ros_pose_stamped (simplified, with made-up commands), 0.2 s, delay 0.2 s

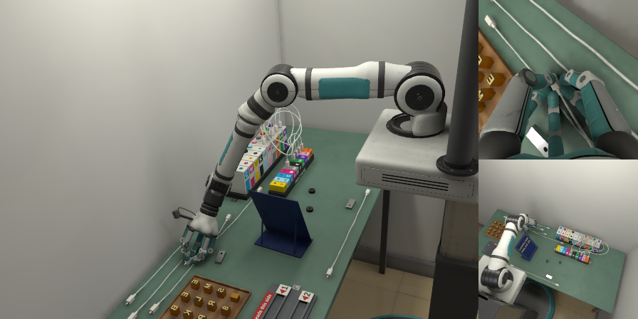R 671 273 812, 17 60 -78, -20 -75 -63, 12, tips 0 -19 147, 17 -6 147, 9 4 142, -13 3 142, -18 -8 147. Base. Camera -82 1171 1775, 45 -76 -48, -88 -46 -10
pose: {position: {x: 0.6705, y: 0.2731, z: 0.8121}, orientation: {x: -0.935, y: 0.126, z: -0.047, w: 0.329}}
gripper: {position: 0.0120}
thumb: {thumb_x: 0.0000, thumb_y: -0.0193, thumb_z: 0.1468}
index: {index_x: 0.0166, index_y: -0.0060, index_z: 0.1473}
middle: {middle_x: 0.0087, middle_y: 0.0042, middle_z: 0.1417}
ring: {ring_x: -0.0126, ring_y: 0.0034, ring_z: 0.1415}
little: {little_x: -0.0182, little_y: -0.0079, little_z: 0.1474}
base: {forward: 0.0000, left: 0.0000, turn_left: 0.000}

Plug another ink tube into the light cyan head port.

pose: {position: {x: 0.6685, y: 0.2772, z: 0.8005}, orientation: {x: -0.934, y: 0.126, z: -0.046, w: 0.333}}
gripper: {position: 0.0243}
thumb: {thumb_x: 0.0000, thumb_y: -0.0206, thumb_z: 0.1463}
index: {index_x: 0.0083, index_y: -0.0028, index_z: 0.1469}
middle: {middle_x: 0.0120, middle_y: 0.0157, middle_z: 0.1464}
ring: {ring_x: -0.0117, ring_y: 0.0166, ring_z: 0.1463}
little: {little_x: -0.0104, little_y: -0.0033, little_z: 0.1466}
base: {forward: 0.0001, left: 0.0001, turn_left: 0.000}
